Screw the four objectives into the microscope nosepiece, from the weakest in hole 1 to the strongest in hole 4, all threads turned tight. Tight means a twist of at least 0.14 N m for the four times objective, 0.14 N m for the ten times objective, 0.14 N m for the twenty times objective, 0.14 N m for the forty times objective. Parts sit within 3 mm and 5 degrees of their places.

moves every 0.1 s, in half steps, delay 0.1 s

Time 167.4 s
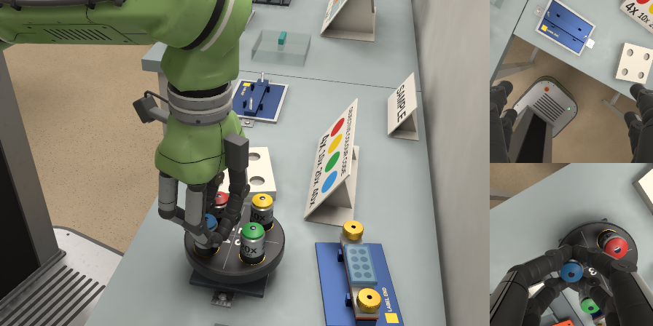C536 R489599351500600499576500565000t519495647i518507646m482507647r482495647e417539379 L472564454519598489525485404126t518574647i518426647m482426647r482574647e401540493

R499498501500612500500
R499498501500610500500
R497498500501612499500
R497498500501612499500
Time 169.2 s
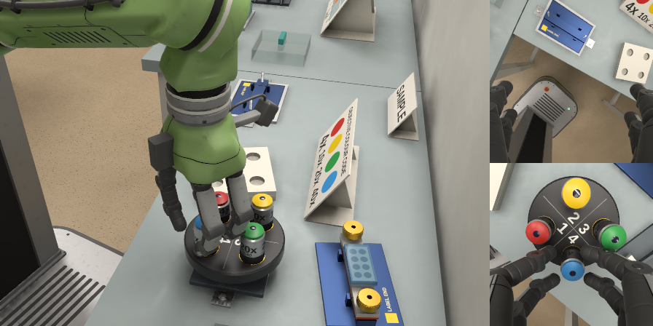C536 R489599351500600500558500419032t519475647i518522646m482524647r482476647e417540379 L472564454519598489525485404126t518574647i518426647m482426647r482574647e401540493

Ri500507501
R500496500
R500488500500494500500
R501474499499470499500
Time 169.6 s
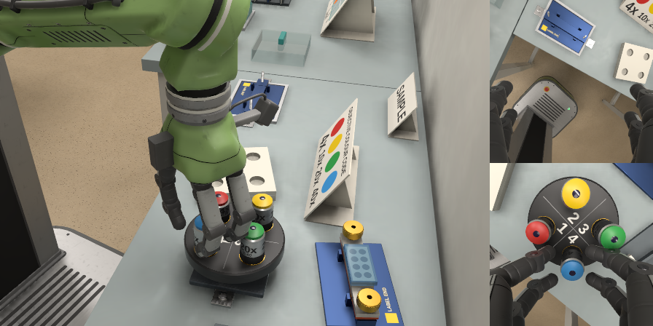C536 R489599351500600500559500419034t519475647i518525646m482525647r482475646e417540379 L472564454519598489525485404126t518574647i518426647m482426647r482574647e401540493

R503462500499440499500
R504452502500412500500
R506446500499394501500i500498500
R504444502497388497500i500496500
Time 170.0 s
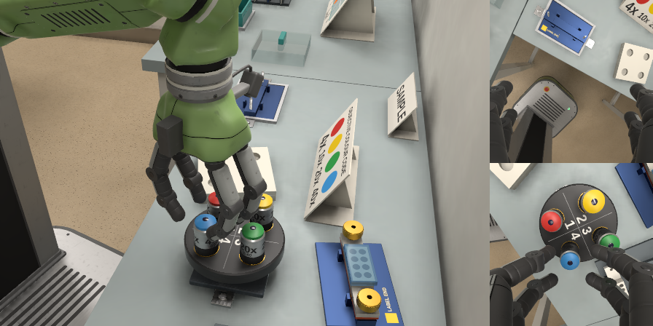C536 R490590351501600500591499458038t519475647i518530647m482525647r482475646e419537379 L472564454519598489525485404126t518574647i518426647m482426647r482574647e401540493

R504448502498388491500i500495500
R506462500492388485500
R507484499488388481500
R504516499484388479500
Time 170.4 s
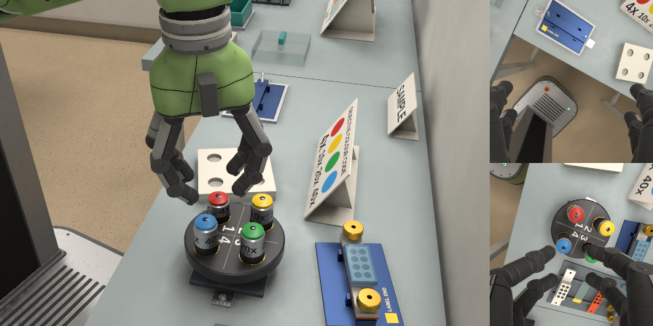C536 R492581351510599499591491540034t519475647i518525647m482525647r482475646e415538380 L472564454519598489525485404126t518574647i518426647m482426647r482574647e401540493

R500540500480392478500
R497552500475394477500
R497552500472398480500
R496550501477428483500
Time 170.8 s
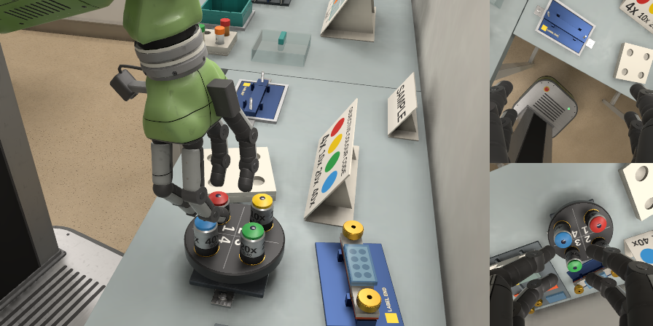C536 R493589351527596498531493595033t519475647i518524647m482525647r482475646e406545382 L472564454519598489525485404126t518574647i518426647m482426647r482574647e401540493

R496544501487464485500
R499526501494486490500
hold
R499498501
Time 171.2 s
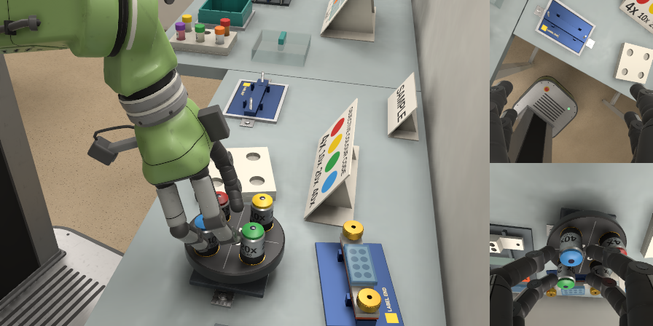C536 R493597351536593498505500600033t519475647i518524647m482525647r482475646e401548384 L472564454519598489525485404126t518574647i518426647m482426647r482574647e401540493

hold
Rt500503500i500496500m500497500r500503500
Rt500505500i500494500m500495500r500505500
Rt500505500i500494500m500495500
Rt500505500i500494500m500495500r500505500
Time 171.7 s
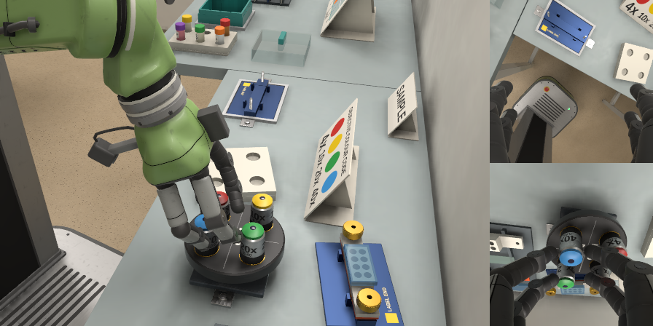C536 R493597351536593498506500600026t519479647i518521647m482522647r482479646e401548384 L472564454519598489525485404126t518574647i518426647m482426647r482574647e401540493

Rt499500500i500499499m500495500r500505500
Rm500495500r500505500
Rm500495500r500505500
Rt501500500m500495500r500505500
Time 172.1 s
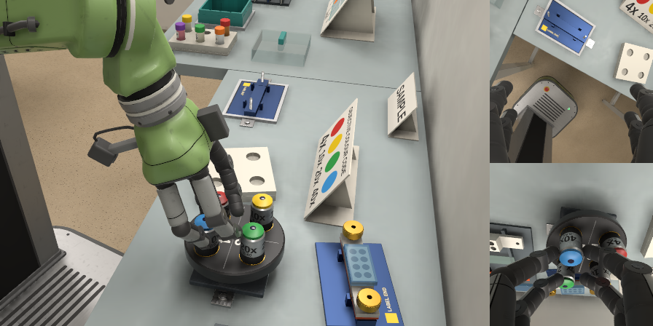C536 R493597351536593498506500600026t518479647i518521647m482516647r482484647e401548384 L472564454519598489525485404126t518574647i518426647m482426647r482574647e401540493

Rm500495500r500505500
Ri500499500m500494500r500505500
Rm500494500r500506500
Rm500494500r500507499
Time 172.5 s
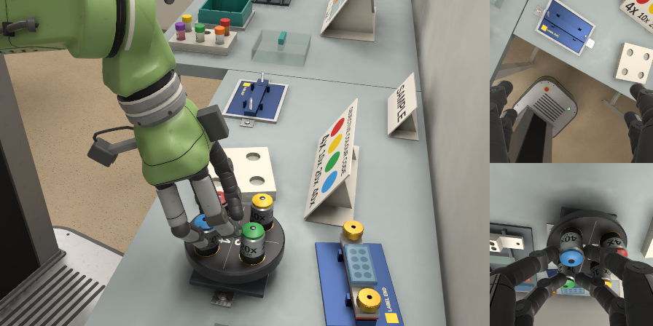C536 R493597351536593498506500600026t519479647i518521647m482510647r482487648e401548384 L472564454519598489525485404126t518574647i518426647m482426647r482574647e401540493

Rm500495500r500508499
Rt500502499i500497499m500498499r500505498
Rt500514495i500479492m500482490r500522489
Rt500526488i500462480m500468477r500537475
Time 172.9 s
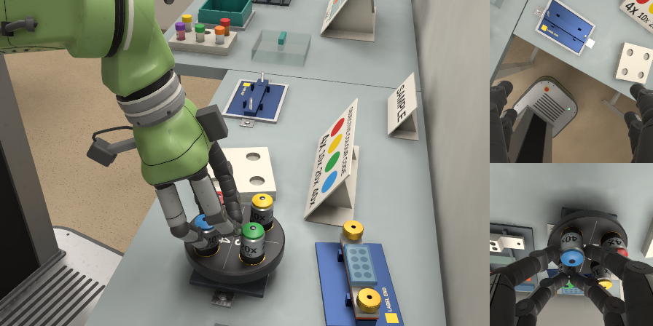C536 R493597351536593498506500600025t519480646i518521647m482504646r482490648e401548384 L472564454519598490525485404126t518574647i518426647m482426647r482574647e401540493

Rt500533482i500454470m500460466r500544465
Rt499529484i500459475m500464471r500539470
R499498499500504500500t499532482i500456471m500461468r500542467
R499498499500524500500
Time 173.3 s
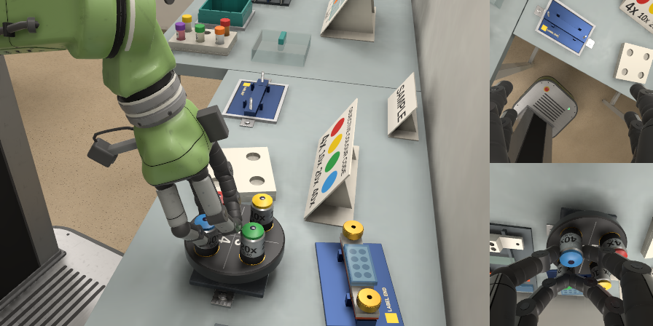C536 R493597351536593497507500600020t518483645i518518646m482502644r482493646e401548384 L472564454519598489525485404126t518574647i518426647m482426647r482574647e401540493

R497498497500546500500t500529484i500458474m500464471r500539470
R496498496500566500500i500458473m500463470r500540469
R496498496500580500500t500531482i500456471m500462468r500542467
R495498494500586500500
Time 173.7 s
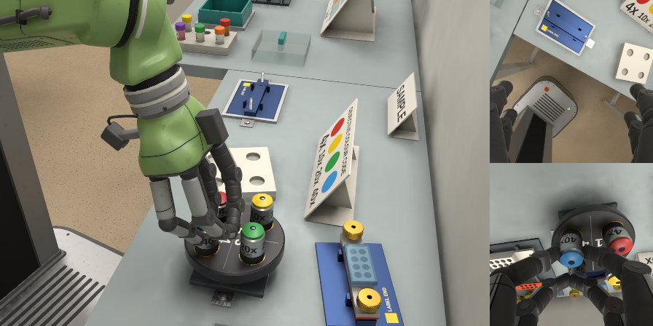C536 R492597349531593482550500587020t518483645i518518646m482502644r482493646e401549387 L472564454519598490525485404126t518574647i518426647m482426647r482574647e401540493

R493496495500586500500
R493496495500586500500
R492496497500586500500
R492496497499578499500
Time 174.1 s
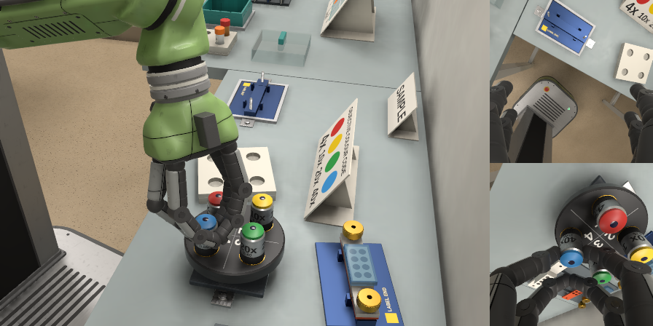C536 R490597348514594467592500539020t518483645i518518646m482502644r482493646e408546388 L472564454519598489525485404126t518574647i518426647m482426647r482574647e401540493

R493496498499568499500
R493496498500556500500
R494496500500544500500
R494496500500526500500
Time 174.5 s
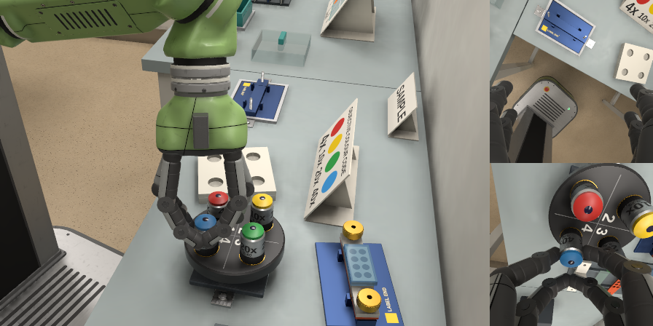C536 R489597348499593464600500498019t517482646i518518645m482502644r482493646e414543388 L472564454519598489525485404126t518574647i518426647m482426647r482574647e401540493

Ri499457473
hold
R497496500501504499500
Rt503532482i499457473
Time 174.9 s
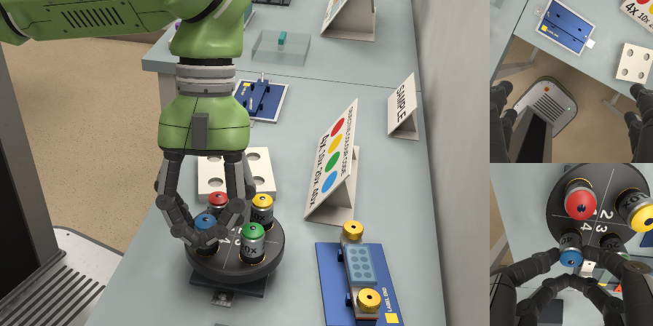C536 R489597348498593464600500494020t516482646i518518645m482502644r482493646e415542388 L472564454519598489525485404126t518574647i518426647m482426647r482574647e401540493

Ri498457473
Ri498457473
Ri498457473
Ri498457473
R497494500i498457473
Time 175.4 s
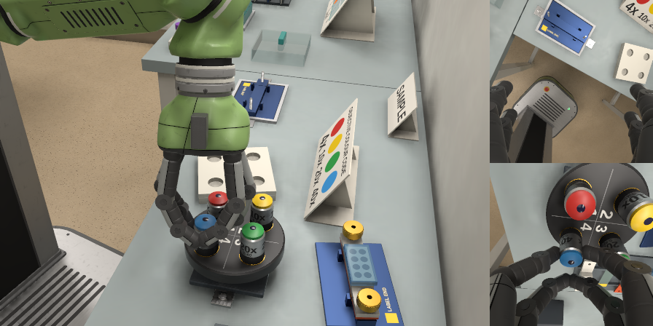C536 R489597348498593464600500494020t518482646i518518645m482502644r482493646e415542388 L472564454519598489525485404126t518574647i518426647m482426647r482574647e401540493

Ri498457473
R496496498500502500500t500532482i498457473
Ri498457473
Ri498457473
Rt501517493i499476490m500478487r500524487
R496494498t501500500i500499500m500499500r500501500
Rt500499500i500501500m500501500r500499500
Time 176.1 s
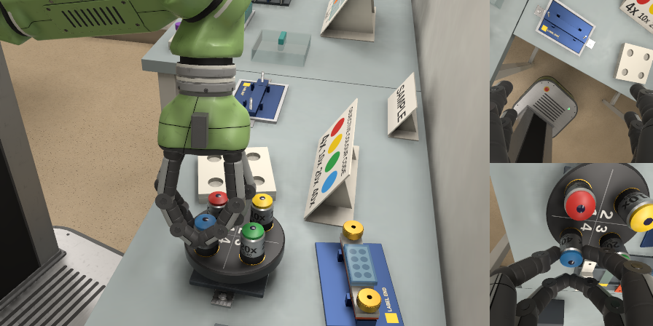C536 R489597348498593464600500494021t518482646i518518646m482502645r482493646e415542388 L472564454519598489525485404126t518574647i518426647m482426647r482574647e401540493

Rt500499500i500501500m500501500
R497498500t500499499i500500499m500501499r500499499
Rt500498499i500501499m500502499r500498499
Rt500491500i500508500m500513501r500488500
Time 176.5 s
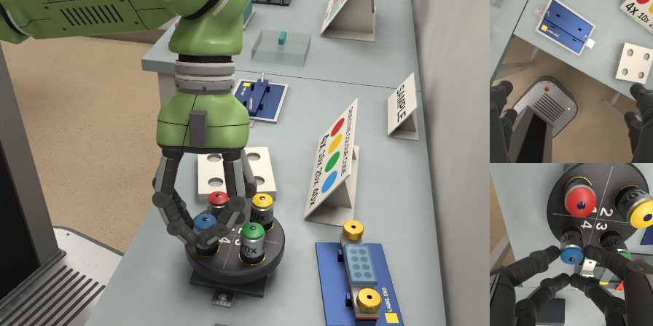C536 R489596347498593464600500493026t519480646i518522646m482505645r482490646e415542387 L472564454519598489525485404126t518574647i518426647m482426647r482574647e401540493

Rt500486501i500515500m500525502r500479501
Rt500484501i500516500m500527502r500478501
Rt500491500i500509500
Rt500497500i500507501r500492500
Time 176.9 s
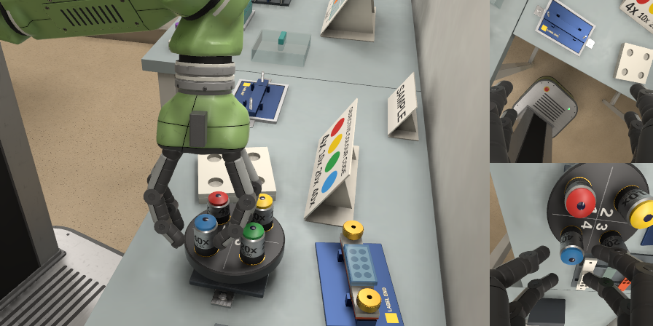C536 R488597348497593464600500493052t518464646i518532646m482529647r482470647e415542387 L472564454519598489525485404126t518574647i518426647m482426647r482574647e401540493

Rt500502501i500506501
R501498499t500502501i500507501m500502500
R501494499t500501500
R500482500i500508501
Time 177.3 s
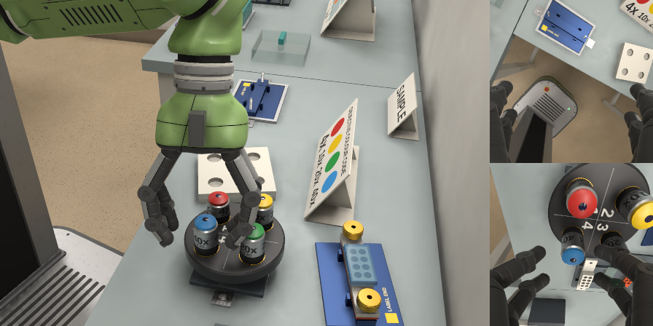C536 R488596348498593464600500493053t519465647i518533646m482535647r482465647e415542387 L472564454519598489525485404126t518574647i518426647m482426647r482574647e401540493

R500462500i500509501
R497444497502496493500i500507500
R492432497503486482500i500500499
R487430498503474476500i500495500
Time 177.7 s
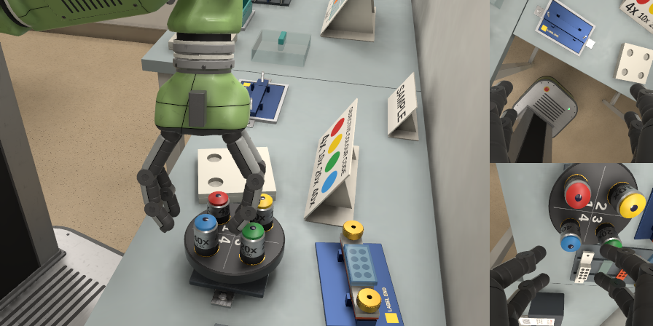C536 R489587347502594465600496496061t519464647i518541647m482535647r482465647e412543387 L472564454519598489525485404126t518574647i518426647m482426647r482574647e401540493

R483438499501464477500i500495500
R479448494499458477500
R476454491496458477500
R474456488491458478500
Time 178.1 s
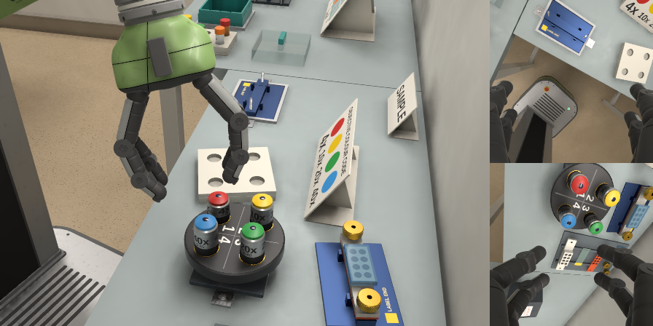C536 R486575347528591470595478523056t519464647i518537647m482535647r482465647e399548388 L472564454519598489525485404126t518574647i518426647m482426647r482574647e401540493

R467460487489458478500
R457464485486458478500
R450470483483460483500
R461480486485470489500
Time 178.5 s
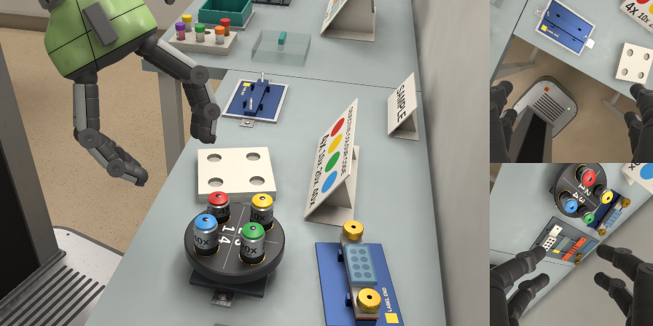C536 R479566344552582475578468554056t519464647i518536647m482535647r482465647e385552390 L472564454519598489525485404126t518574647i518426647m482426647r482574647e401540493

R481490493492486494500
R496498498
hold
hold
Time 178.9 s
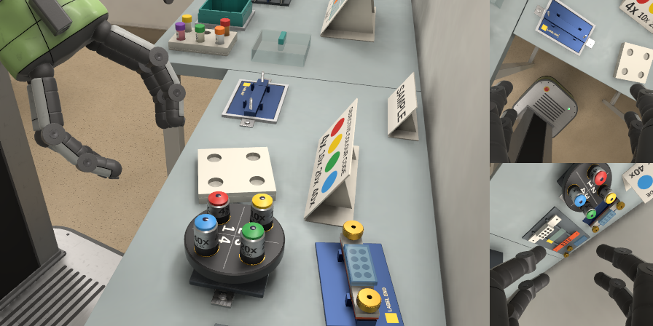C536 R475564342557578476570468563056t519464647i518536647m482535647r482465647e382552391 L472564454519598489525485404126t518574647i518426647m482426647r482574647e401540493

hold
hold
R499502501
hold
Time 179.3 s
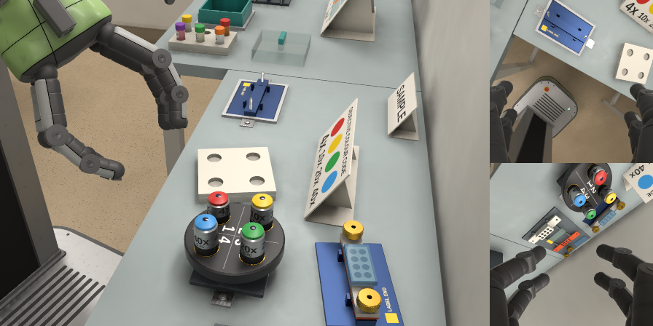C536 R476564342557579476571468563056t519464647i518536647m482535647r482465647e382552391 L472564454519598489525485404126t518574647i518426647m482426647r482574647e401540493

hold
hold
hold
hold
